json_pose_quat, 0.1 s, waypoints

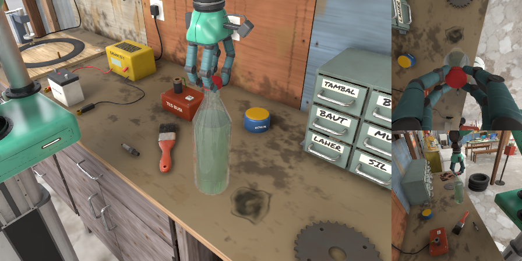R 407 379 327, 0 0 -100, 13 -99 0, 21, tips 20 -18 145, 18 19 145, -18 15 145, -18 -17 145. Camera 817 -86 643, -58 57 -58, 73 68 -6
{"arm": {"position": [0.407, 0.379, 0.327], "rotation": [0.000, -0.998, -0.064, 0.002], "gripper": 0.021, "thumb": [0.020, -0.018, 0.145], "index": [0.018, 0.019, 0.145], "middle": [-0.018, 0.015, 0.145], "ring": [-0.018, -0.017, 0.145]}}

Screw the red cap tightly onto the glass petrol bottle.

{"arm": {"position": [0.429, 0.384, 0.329], "rotation": [-0.002, -0.998, -0.065, 0.001], "gripper": 0.006, "thumb": [0.018, 0.007, 0.133], "index": [0.018, -0.018, 0.125], "middle": [-0.018, -0.019, 0.126], "ring": [-0.018, 0.017, 0.126]}}
